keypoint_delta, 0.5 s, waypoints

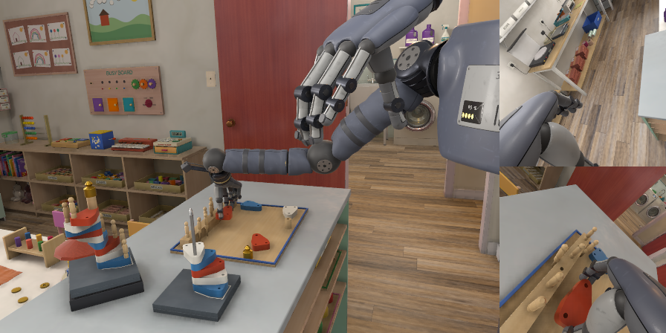R -106 476 1218, -1 100 0, 24 0 97, 73, tips 15 3 124, 24 90 125, 6 92 125, -9 40 59, -21 40 54. L 109 75 426, 0 100 0, 95 0 32, 96, tips 15 12 123, 21 -106 124, 4 -106 125, -13 -107 122, -28 -104 102. Base. Camera 541, -1 26 96, 100 5 0

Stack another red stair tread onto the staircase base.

R511489503532501513470500488t501517499i499492500m500491500r500500499l500501497 L500500500501500500501500500 B500500500
